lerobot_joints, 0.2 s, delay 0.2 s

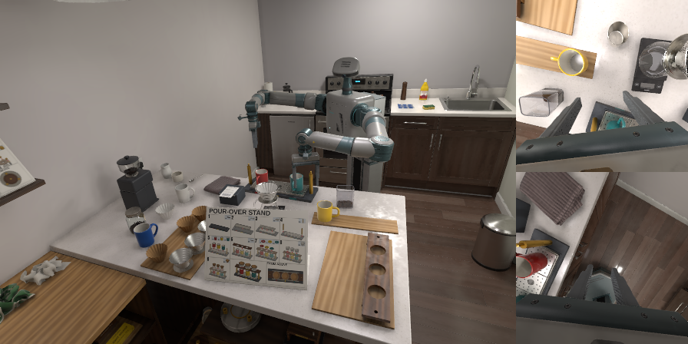R joints 99 45 -92 103 -83 92 86, 601 -248 200, 0 0 -100, -46 -89 0, 44. L joints 87 58 -81 109 91 -97 -60, 564 348 166, 0 0 -100, 93 -36 0, 100. Torso joints 788. Base. Camera 1239 1510 923, -30 -84 -45, -92 38 -10
{"right_j1.pos": 98.9, "right_j2.pos": 44.8, "right_j3.pos": -92.2, "right_j4.pos": 103.4, "right_j5.pos": -83.1, "right_j6.pos": 92.4, "right_j7.pos": 86.3, "right_grip.pos": 35, "left_j1.pos": 87.4, "left_j2.pos": 58.2, "left_j3.pos": -81.1, "left_j4.pos": 109.0, "left_j5.pos": 91.0, "left_j6.pos": -96.7, "left_j7.pos": -60.1, "left_grip.pos": 78, "t1.pos": 787.6, "forward.pos": 0.0, "left.pos": 0.0, "turn_left.pos": 0.0}

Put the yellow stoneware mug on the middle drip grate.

{"right_j1.pos": 98.9, "right_j2.pos": 44.8, "right_j3.pos": -92.2, "right_j4.pos": 103.3, "right_j5.pos": -83.1, "right_j6.pos": 92.4, "right_j7.pos": 86.2, "right_grip.pos": 35, "left_j1.pos": 82.9, "left_j2.pos": 69.6, "left_j3.pos": -80.9, "left_j4.pos": 108.9, "left_j5.pos": 88.3, "left_j6.pos": -93.1, "left_j7.pos": -57.0, "left_grip.pos": 78, "t1.pos": 787.7, "forward.pos": -0.1, "left.pos": 0.0, "turn_left.pos": 0.0}
